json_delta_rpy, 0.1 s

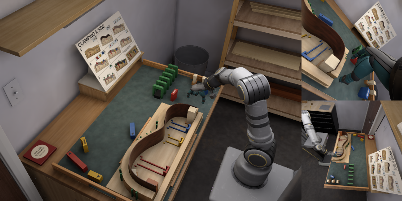R 395 -262 157, 0 -4 -100, 100 -6 0, 45, tips 13 0 104, 13 78 106, 5 36 62. Base. Camera 158 732 1105, 32 -65 -69, -89 -45 1

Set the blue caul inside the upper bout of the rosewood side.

{"arm": {"position": {"x": 1.5, "y": -23.0, "z": -6.2}, "rotation": {"roll": -2.3, "pitch": 0.2, "yaw": -2.3}}}
